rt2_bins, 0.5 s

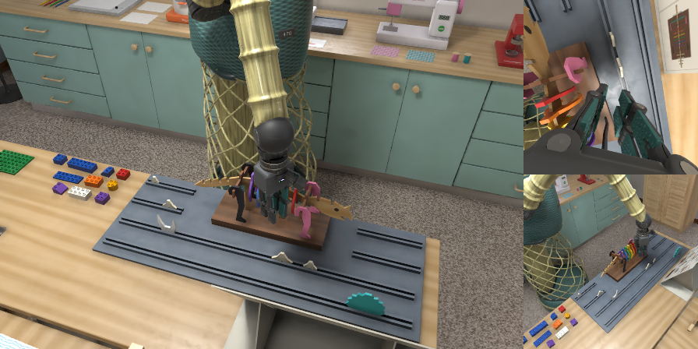R 742 -331 159, 1 0 -100, 20 -98 0, 22. Base. Camera 1408 -691 935, -68 33 -66, 45 89 -1

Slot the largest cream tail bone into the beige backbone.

0 159 127 98 127 128 197 205 128 128 128
